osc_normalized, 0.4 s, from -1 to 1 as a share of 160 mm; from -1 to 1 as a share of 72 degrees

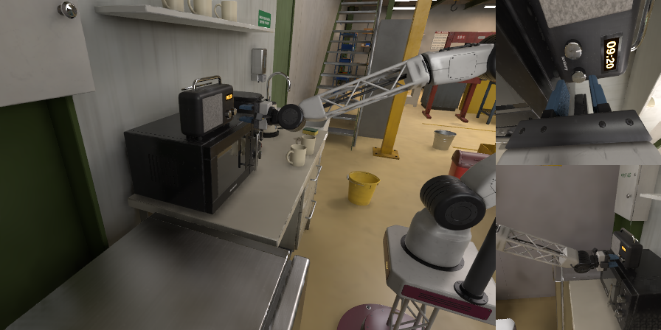R 788 109 335, 100 0 0, 0 0 100, 35. Camera 397 1041 575, 34 -85 -41, -93 -38 2

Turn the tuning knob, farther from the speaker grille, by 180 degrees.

[0.184, 0.004, 0.001, 0.000, 0.000, 0.000, 0.26]
